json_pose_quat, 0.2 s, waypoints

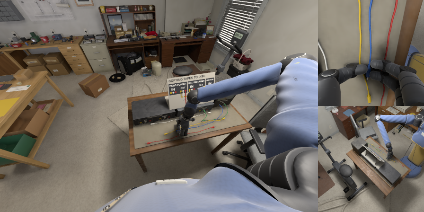R 510 -284 15, -1 12 -99, -100 2 1, 5, tips 0 -20 159, 15 8 160, -15 7 161. Base. Camera 132 -25 810, 65 -15 -75, -23 -97 0
{"arm": {"position": [0.510, -0.284, 0.015], "rotation": [0.039, -0.699, 0.713, 0.044], "gripper": 0.005, "thumb": [0.000, -0.020, 0.159], "index": [0.015, 0.008, 0.160], "middle": [-0.015, 0.007, 0.161]}, "base": [0.000, 0.000, 0.000]}

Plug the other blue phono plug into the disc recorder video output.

{"arm": {"gripper": 0.001, "thumb": [0.000, -0.019, 0.159], "index": [0.015, 0.004, 0.160], "middle": [-0.015, 0.004, 0.160]}}
